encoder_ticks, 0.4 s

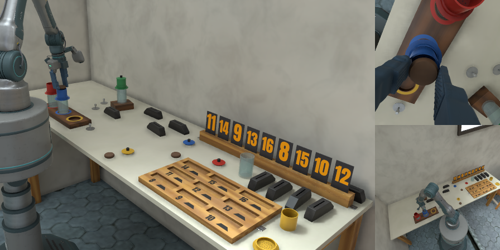R joints -45 24 128 -9 21 123, 358 305 171, 13 5 -99, 93 34 14, 41. Torso joints 246. Base. Camera -262 -1631 740, 55 75 -37, 81 -58 3
1539,2318,3500,1945,2291,3448,41,246,0,0,2048

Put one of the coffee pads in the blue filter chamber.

1539,2318,3500,1946,2292,3447,56,246,0,0,2048
